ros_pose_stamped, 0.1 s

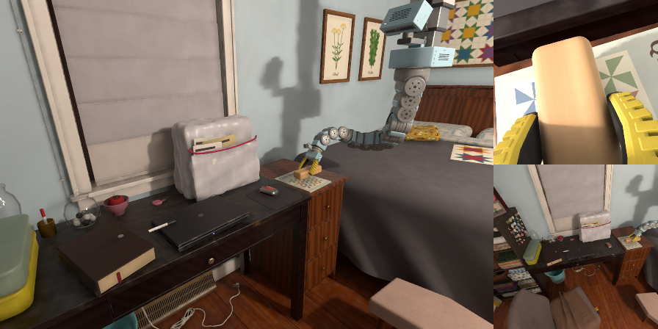R 497 -342 41, 64 0 -77, 1 -100 0, 58. Base. Camera 1652 592 596, -58 -75 -32, -78 62 -3
pose: {position: {x: 0.4968, y: -0.3423, z: 0.0408}, orientation: {x: 0.940, y: 0.004, z: 0.341, w: 0.001}}
gripper: {position: 0.0581}
base: {forward: 0.0000, left: 0.0000, turn_left: 0.000}

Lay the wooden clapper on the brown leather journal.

pose: {position: {x: 0.4918, y: -0.3323, z: 0.0818}, orientation: {x: 0.938, y: 0.020, z: 0.345, w: -0.006}}
gripper: {position: 0.0483}
